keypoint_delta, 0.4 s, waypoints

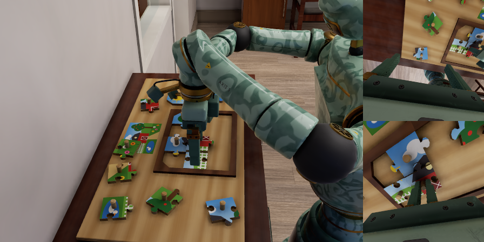R 18 690 900, 0 100 0, 39 0 92, 13. L 13 504 646, 0 100 0, 14 0 99, 110. Base. Camera 1655, -3 57 82, 100 5 0

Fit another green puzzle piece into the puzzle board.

R500507500505500511495500488 L500500500
